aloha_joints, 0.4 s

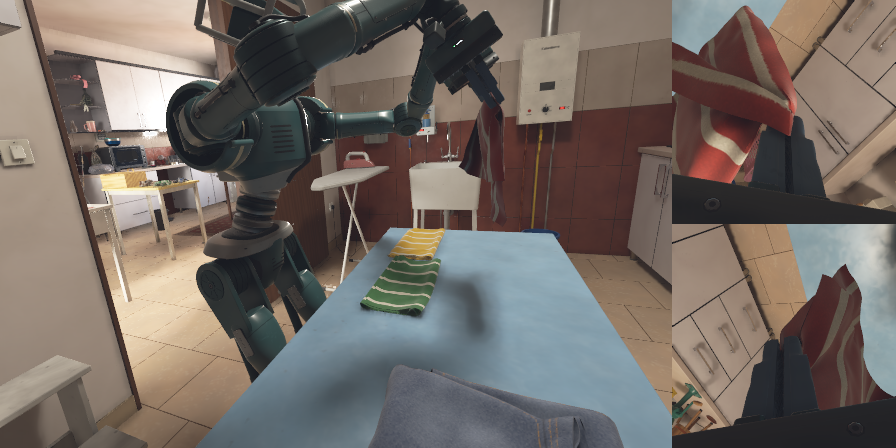R joints 101 29 -72 87 -105 90 -32, 583 -109 1213, 53 12 -84, -85 7 -52, 3. L joints 87 22 -50 87 53 -109 160, 585 132 1217, 55 0 -83, 77 39 51, 2. Torso joints 432. Base. Camera 574 -763 1172, -40 88 -25, 91 40 -8
[1.520, 0.389, -0.874, 1.527, 0.933, -1.894, 2.793, 0.02, 1.759, 0.511, -1.256, 1.517, -1.830, 1.576, -0.561, 0.03, 0.432, 0.000, 0.000, 0.000]

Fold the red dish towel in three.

[1.555, 0.400, -0.922, 1.511, 0.978, -1.868, 2.569, 0.01, 1.757, 0.511, -1.257, 1.518, -1.831, 1.574, -0.560, 0.05, 0.433, 0.000, 0.000, 0.000]
